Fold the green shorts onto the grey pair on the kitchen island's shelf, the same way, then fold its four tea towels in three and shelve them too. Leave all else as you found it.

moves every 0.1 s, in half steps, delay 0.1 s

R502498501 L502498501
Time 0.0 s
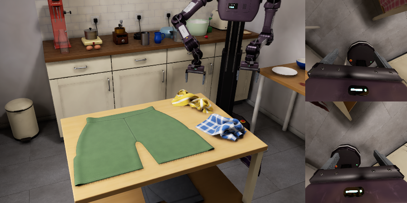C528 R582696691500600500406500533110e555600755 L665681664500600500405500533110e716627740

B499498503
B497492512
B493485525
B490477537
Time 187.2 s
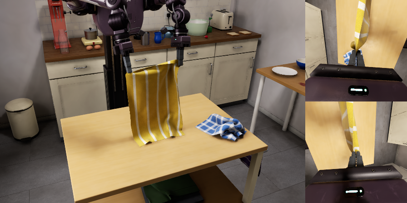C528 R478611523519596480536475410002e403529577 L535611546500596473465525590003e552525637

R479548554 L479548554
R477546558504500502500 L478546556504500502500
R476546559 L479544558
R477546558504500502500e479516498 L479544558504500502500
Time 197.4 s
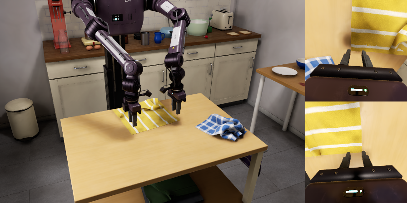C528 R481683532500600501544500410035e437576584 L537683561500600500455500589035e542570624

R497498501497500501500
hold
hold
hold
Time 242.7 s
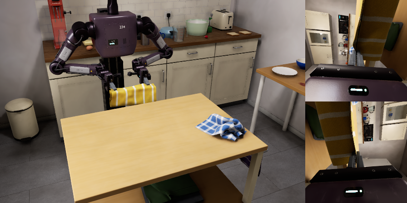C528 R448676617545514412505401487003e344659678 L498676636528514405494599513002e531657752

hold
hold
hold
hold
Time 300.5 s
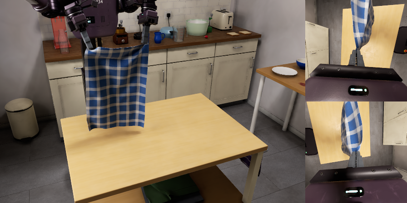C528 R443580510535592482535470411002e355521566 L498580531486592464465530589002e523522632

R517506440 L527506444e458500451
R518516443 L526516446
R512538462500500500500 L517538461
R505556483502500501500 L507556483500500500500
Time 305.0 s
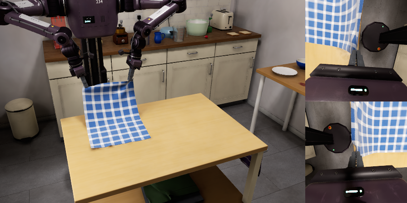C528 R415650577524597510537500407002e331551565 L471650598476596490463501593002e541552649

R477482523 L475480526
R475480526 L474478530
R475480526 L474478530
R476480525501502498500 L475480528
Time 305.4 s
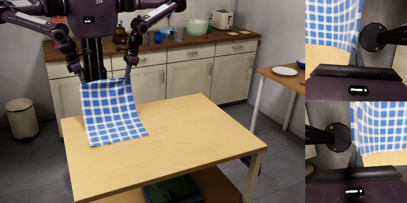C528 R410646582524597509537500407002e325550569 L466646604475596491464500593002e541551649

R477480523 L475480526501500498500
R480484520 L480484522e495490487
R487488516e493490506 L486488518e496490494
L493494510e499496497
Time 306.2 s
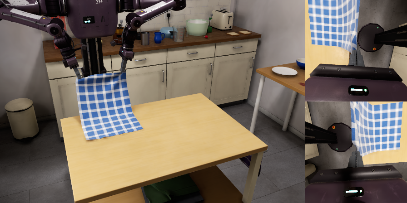C528 R406642586525596510536500407002e319549573 L461642610476597491464500593002e540549647

hold
hold
hold
R499500502 L499500502
R498510499502500501500 L498510499504500502500
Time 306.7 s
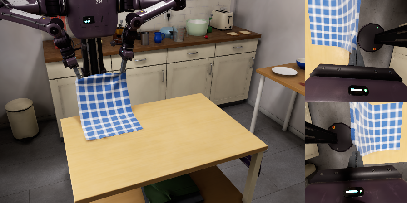C528 R405642586525596510536500407002e319549573 L461642610476597491464500593002e540549647

R495522496506500502500 L498522495506500502500
R495534491509498504500 L497534488507500503500
R494544489510498507500 L497544481509500504500
R496546483511500505500 L499548478511500505500
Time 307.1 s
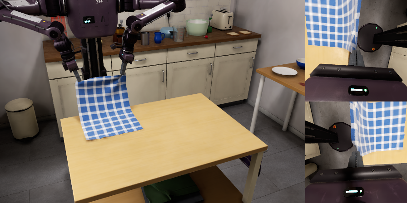C528 R405648585522596515537505407002e322551570 L460648607474597496464495593002e538553642

R501544478513500506500 L501546477513498506500
R501542477513500506500 L504542476515498506500
R504540476513500506500 L505540474515500506500e481516468
R506540472515500506500e544512473 L507540475513500506500e477516464
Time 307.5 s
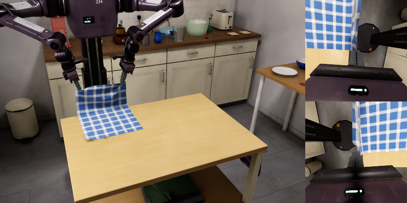C528 R405659579518595525537518409002e328556566 L461659601469595507464481591002e535558635

R506540470515500506500e553508473 L508540471513500506500e475518463
R508540471515500506500 L508540471515500506500
R508542473515500506500 L509542474515500506500
R509538474515500506500 L511538474515500506500
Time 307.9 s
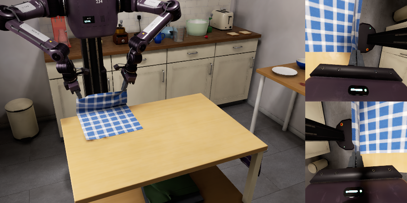C528 R407669572513592537536530412002e340559561 L463669594465592518465470589002e529562628

R509538474517502507500 L511538474517500505500
R509540474517502507500 L511540474517500505500
R509540474517500507500 L511540474517500507500
R510540476517500507500 L511540474517500507500
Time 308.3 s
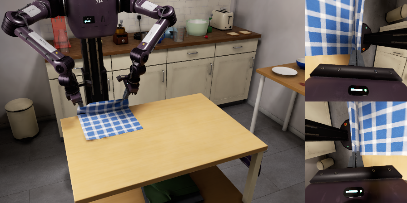C528 R409677566509588547533542416002e353566559 L465677588461588528467458585002e520569620

R510540476515500506500 L510542476515500505500
R509542475515500506500 L510542478515500505500
R507540479515500506500 L511540481515500505500
R506534485513500506500 L508534486514498504500
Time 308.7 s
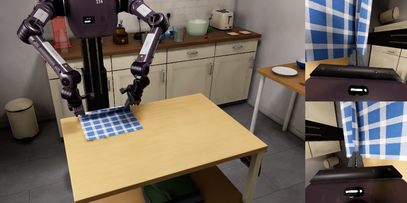C528 R411686560505581558531554422002e372576560 L468686582457581539469446578002e505578611

R506522487509500504500 L503522488507500503500
R505508493 L501508494504500502500
Re519516512
hold
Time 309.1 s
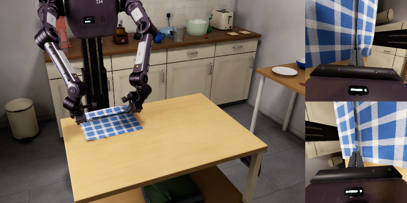C528 R413690557503578563530559425002e381581564 L468690580455578544470441575002e496582608

hold
hold
hold
hold
L501498507
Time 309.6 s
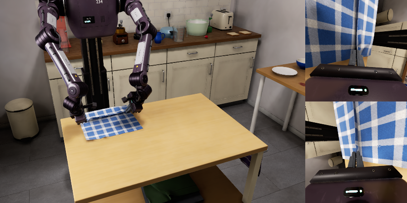C528 R413690557503578563530559425002e381581564 L468690580455578544470441575002e496582608

hold
hold
hold
R493502510 L499500508
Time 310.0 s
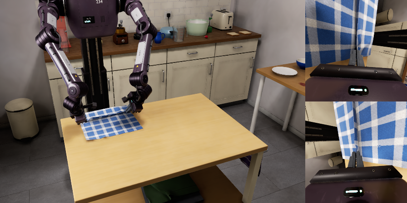C528 R413690557503578563530559425002e381582564 L469690580455578543470441575002e497582609

R492502514498500499500 L495500511498502499500
R492502514 L495500511
R493500510500502500510 L498498510500500500510
R494498508
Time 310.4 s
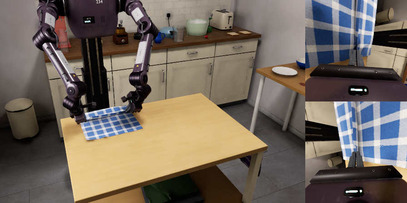C528 R412691559504578562530559425002e378581563 L468691581455578543471441575002e498582609

R498496506499500502522 L500496504500500500522
R499494502 L501492503
R499492502500500500524 L502490501500500500521
R499492502 L500492500
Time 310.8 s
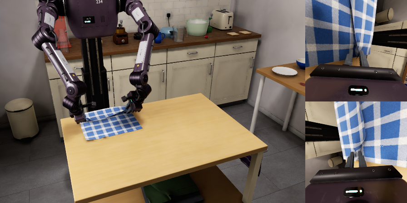C528 R412690559503578562529559425026e377580563 L468690581455578543471441576026e499581609

R500494500
R500496500 L500496500
R501496498 L503496499
R503496493498500499500 L503496493498500499500
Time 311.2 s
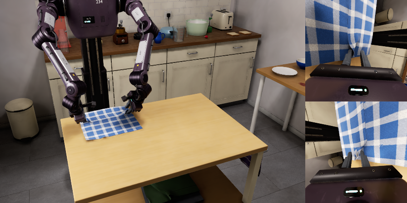C528 R412690558504578562529559425026e378580563 L468689580455578543471441575026e498581609

R506494485494500498500 L507494483494500498500
R510490476491500496500 L510490476491500496500
R512486468488500497500 L514486469489500495500
R516484459480498496500 L519486462482500490500
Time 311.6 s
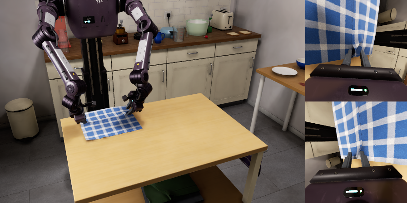C528 R415688551505583556531552420026e379579562 L471687573458583537469448580026e498579608

R519484452473498492500 L524484454475502487500
R517486451470498494500 L527484453471502485500
R518486449470498494500 L525486452472502484500
R521490446468498493500 L524490449474500484500
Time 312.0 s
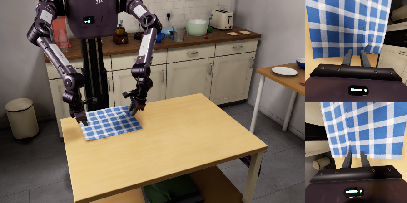C528 R418685540509592539534534412026e373573560 L476685563468592522466467588026e504574609

R522494444470500494500 L526494446473500486500
R520502443472500494500 L526502446473502486500
R522508440473498492500 L528510447476502485500
R524512441473498492500 L528512447476500485500e482506490
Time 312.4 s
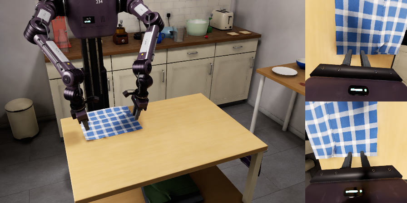C528 R424686527514597518537512408026e372572559 L482686550478597504464488593026e505572609

R521512446474500495500 L523512451477500488500
R512506468484500497500 L515506471485500494500
hold
R499498502
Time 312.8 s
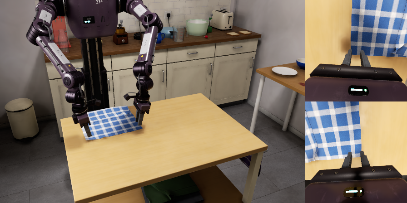C528 R427688519516599507537500407026e373574560 L486688543484598494464500593026e504573609

R498498504 L498498504
hold
hold
R500508504 L498508504
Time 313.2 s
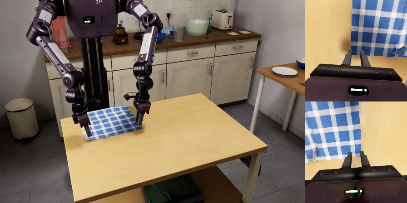C528 R427688519516598506537500407026e373574560 L486688543484598494464500593026e504573609

R500518504 L496518505
R501522507 L496522505501500498500
R501520507 L497520503
R499510506 L498512506e484524502
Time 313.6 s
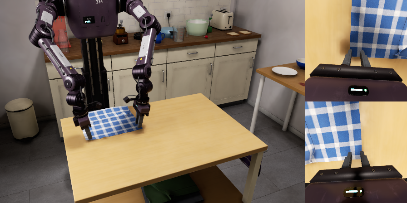C528 R427692519516598507537500407026e376577561 L485692543484599494463500593026e501577608

R498502504498502499500
hold
hold
hold
R498500504 L498500504
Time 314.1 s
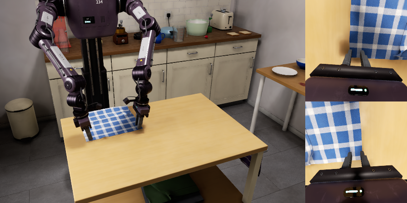C528 R427693519516598506536499407026e375578561 L485693543484599494463500593026e501578609

R498504504 L498502504
R498504504 L498504504
R498504504 L500504504
L500504504
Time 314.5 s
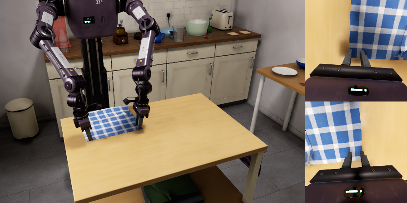C528 R427694519517598506536499407026e376578562 L485693543484599494463500593026e500579609

R498506504500500500496 L500504504500500500496
hold
hold
R498504504
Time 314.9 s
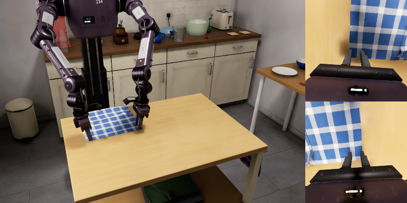C528 R427694519517598506536499407022e376579562 L485693543484599494464500593022e500579609

hold
hold
R498504504500500500496 L500504504500500500496
hold
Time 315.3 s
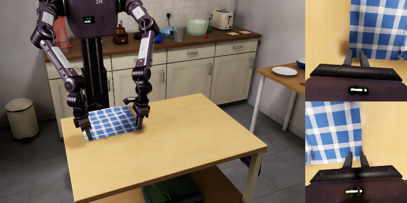C528 R427694519516598506536500407019e376579562 L485694543484599494464500593018e500579609

R498504504500500500496 L500504504500500500496
L500502504
R499504502500500500497 L500502504500500500497
hold
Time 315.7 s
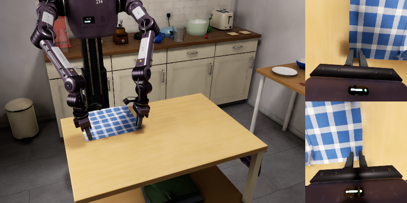C528 R427694520516598506536500407013e376579562 L485694543484599494464500593012e500579609

R498502504500500500497 L501504503500500500497
hold
R498504504500500500497 L500502504500500500497
hold
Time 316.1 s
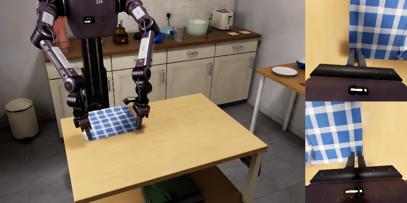C528 R427694519516598506536500407004e376579562 L485693543484599494464500593002e500579609

R498504504500500500504 L500502504500500500506
hold
R498504504500500500495 L500504504500500500495
hold
hold
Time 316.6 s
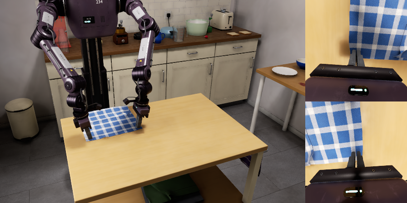C528 R427694519517598506536500407006e376579562 L485694543484599494464500593000e500579609

hold
R498506506
hold
R498504506
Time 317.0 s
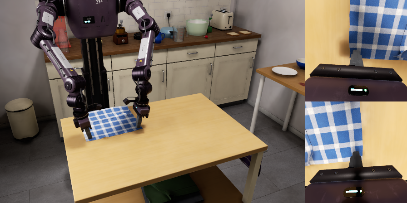C528 R427694519517598506536500407000e376579562 L485694543484599494464500593000e500579609

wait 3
L499502506
R498506506
hold
hold
R498504506
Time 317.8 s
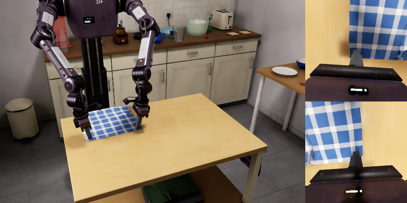C528 R427694519517598506536500407000e376579562 L485693543484599494464500593000e500579609

R496496505 L498496504500498500500
R496490505500498500516 L499488502499498502516
R498486499500498496500 L502484501498500506500
R497486497501500494534 L506486501495500507534
